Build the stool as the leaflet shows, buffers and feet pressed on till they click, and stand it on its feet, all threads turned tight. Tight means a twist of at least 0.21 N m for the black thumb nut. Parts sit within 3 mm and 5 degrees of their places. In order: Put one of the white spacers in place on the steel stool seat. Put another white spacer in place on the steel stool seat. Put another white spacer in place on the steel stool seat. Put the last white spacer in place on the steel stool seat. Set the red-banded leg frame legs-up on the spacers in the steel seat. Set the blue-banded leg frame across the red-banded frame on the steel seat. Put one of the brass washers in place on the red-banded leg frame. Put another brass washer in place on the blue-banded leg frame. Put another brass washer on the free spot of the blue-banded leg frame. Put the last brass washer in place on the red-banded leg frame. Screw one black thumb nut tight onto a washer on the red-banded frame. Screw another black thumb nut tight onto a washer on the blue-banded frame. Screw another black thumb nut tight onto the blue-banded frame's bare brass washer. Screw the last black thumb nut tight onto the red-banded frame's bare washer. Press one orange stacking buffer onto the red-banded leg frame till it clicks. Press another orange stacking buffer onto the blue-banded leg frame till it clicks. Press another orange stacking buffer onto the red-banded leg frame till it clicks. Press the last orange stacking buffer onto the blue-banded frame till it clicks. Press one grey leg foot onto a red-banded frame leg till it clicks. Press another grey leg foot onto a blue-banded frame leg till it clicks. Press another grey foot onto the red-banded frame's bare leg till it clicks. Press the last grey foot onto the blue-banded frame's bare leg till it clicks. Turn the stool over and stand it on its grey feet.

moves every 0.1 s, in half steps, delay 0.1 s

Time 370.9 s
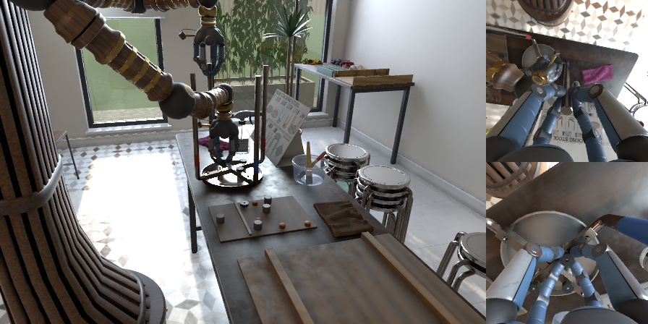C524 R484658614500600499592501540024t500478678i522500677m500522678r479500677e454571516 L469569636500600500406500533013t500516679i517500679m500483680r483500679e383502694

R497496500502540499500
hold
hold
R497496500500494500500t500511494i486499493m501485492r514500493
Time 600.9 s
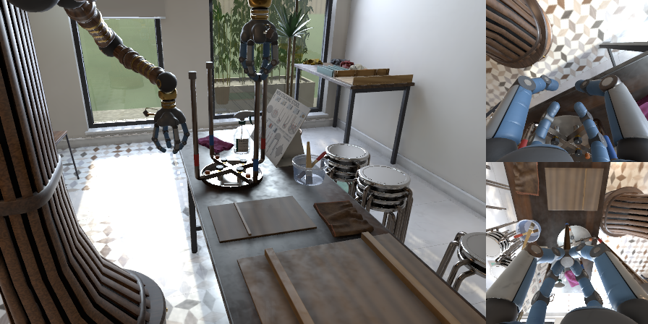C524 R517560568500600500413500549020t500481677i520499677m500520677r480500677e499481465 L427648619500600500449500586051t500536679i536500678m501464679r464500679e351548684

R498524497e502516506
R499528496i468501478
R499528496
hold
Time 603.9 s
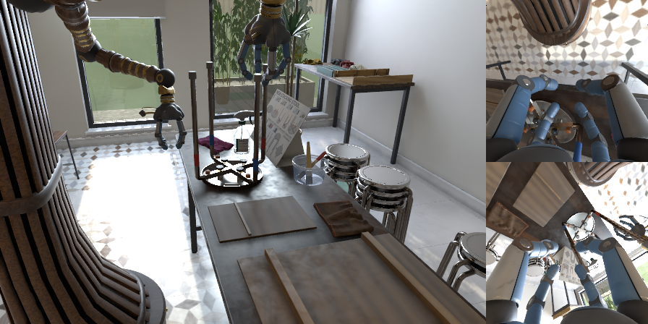C524 R519554531491594533481465592055t500463678i537500679m500537679r463500679e484490411 L427645618508596472415521548055t500537679i538500678m500462679r463500679e328553676

R502538444514544527500e456556443 L498496501488482504500
R500542448514544529500e455558448 L497498502487482502500e486498498
R501546453514544529500e456558455 L497496502487482502500e495490506
R498552457513542532500e458562462 L497496500488482504500e503480515
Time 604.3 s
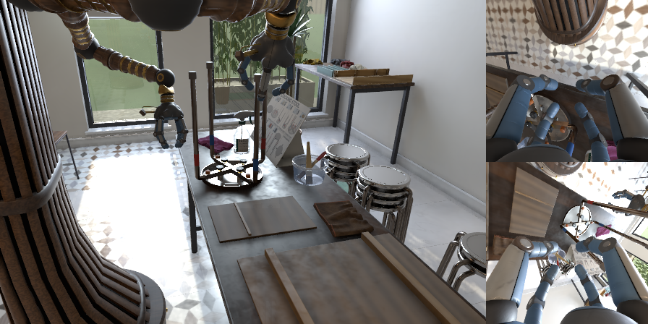C524 R520562519486587548522456587055t500463678i537500679m500537679r463500679e473501397 L428644618510593464408523533055t500537679i538500678m500462679r463500679e326550677

R501554460513542532500e459562470 L499496498486482505500
R502560464512540533500e461564476 L498496501486484505500e493498497
R499564468511538536500e464564484 L498496501486484505500e500488507
R497566472511538539500e466564490 L498496501487484507500e509478516
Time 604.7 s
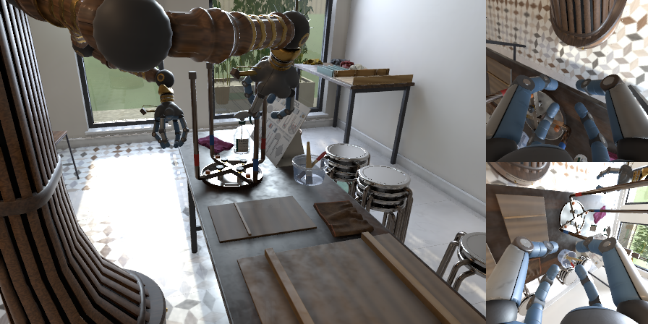C524 R520576510482576562563460566055t500463678i537500679m500537679r463500679e461519388 L428643618512589456404522516055t500537679i538500678m500462679r463500679e324546679

R500570476511536539500e470562497 L498496501487484507500
R499574478511534539500 L497498502486484505500
R499576481510534542500 L498498501486484505500
R498576484509532543500e479562515 L497496500487484507500e495504496
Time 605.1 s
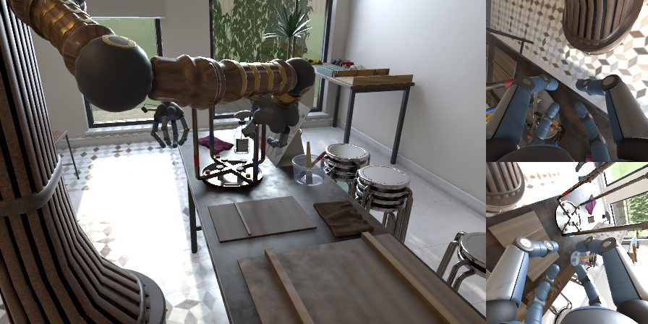C524 R520592505479564574589480542055t500463678i537500679m500537679r463500679e454534388 L428642618514585449402518502055t500537679i538500678m500462679r463500679e322546679

R498580487509530543500e485558521 L497496500487486507500e501496502
R499584488508528546500e487560527 L498498501489490505500e505492506
R499586491509526547500e493562535 L498498501491492504500e507490510
R498588494509524547500e498560541 L498498501494492505500e507488510
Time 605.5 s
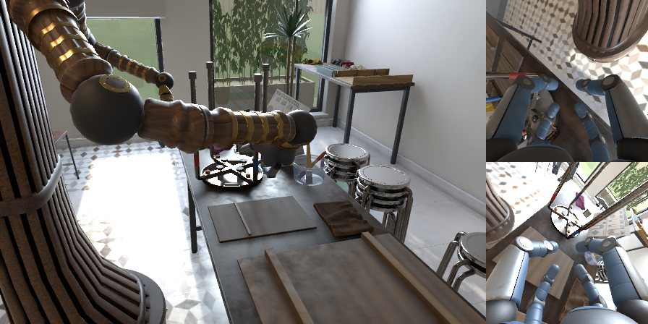C524 R520610503477550583597512520055t500463678i537500679m500537679r463500679e450548393 L428642618516580443401513491055t500537679i538500678m500462679r463500679e323544680

R499590496507522547500 L497498500495492504500
R499592496505522548500 L499498498496494501500
R497590500505520548500 L499498498497498500500
R497584500505516545500e522546568 L498498501
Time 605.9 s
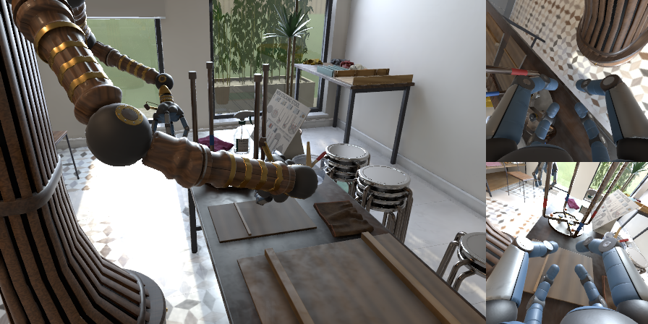C524 R520628502475537589590543507055t500463678i537500679m500537679r463500679e450558402 L427641618517579441402510485055t500537679i538500678m500462679r463500679e322544680

R498568501506512535500e524534564
R498548501503508525500e515530556
R498524501499504513500e507518534
R497506500e504506512
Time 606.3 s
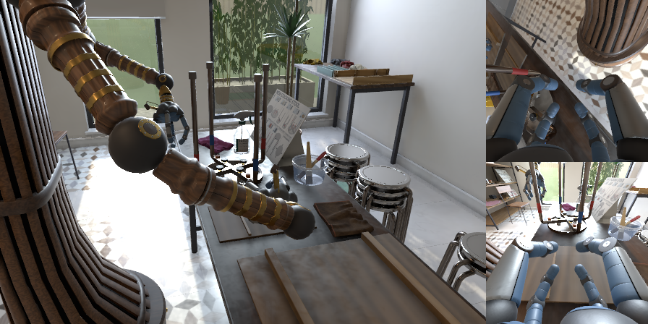C524 R520643502474526593574567502055t500463678i537500679m500537679r463500679e454567416 L428641618517578440402510485055t500537679i538500678m500462679r463500679e322544680

R498498497499500498500e504500502
hold
B500500501
B501497509
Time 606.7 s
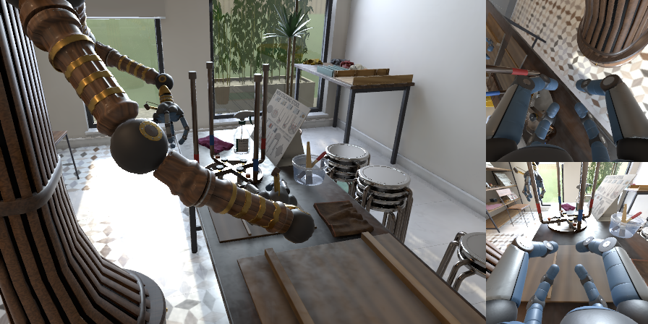C524 R520644502474526593573568501055t500463678i537500679m500537679r463500679e454568417 L427641618517578440402510485055t500537679i538500678m500462679r463500679e322544680

R498498501 B504493524
B506488541
B508485553
B510483561
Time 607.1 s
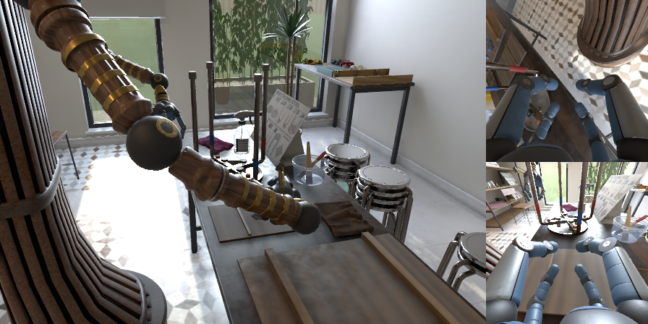C524 R524644515466526590573568508055t500463678i537500679m500537679r463500679e469568426 L421641622522578442403510476055t500537679i538500678m500462679r463500679e308544671

B510482564
B509482563
B508484556
B507488544
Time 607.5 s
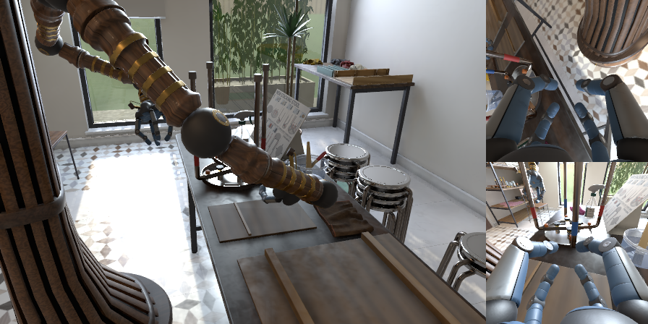C524 R529644542449526582570568522055t500463678i537500679m500537679r463500679e491568443 L407641627533578448410510458055t500537679i538500678m500462679r463500679e286544654

B505492529
B502496513
hold
hold
